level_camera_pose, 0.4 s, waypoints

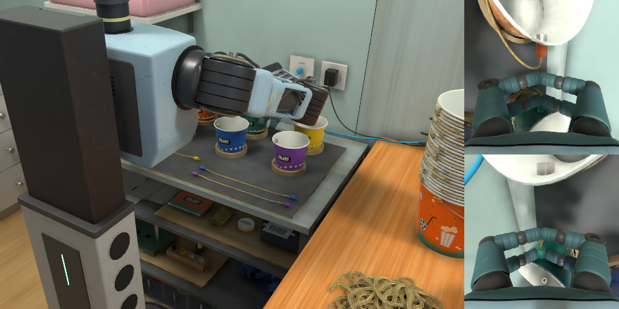R 146 637 1353, 13 86 49, -46 50 -74, 0, tips 19 -5 107, 19 5 106, -19 11 108, -19 -11 108. L 2 631 1430, 16 85 51, 44 -52 73, 0, tips 19 3 109, 19 -7 110, -19 -6 108, -19 5 108. Base. Camera 707, 0 50 87, 100 -1 0
R536659588513586549454550426000t500500500i500500500m500500500r500500500 L501658607516585551544448573000t500500500i500500500m500500500r500500500 B500500500

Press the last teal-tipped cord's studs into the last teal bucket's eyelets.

R537659588514586550455550426018t500488502i500512503m500506501r500493501 L500657608517585550544448573015t500513501i500491499m500490501r500511501
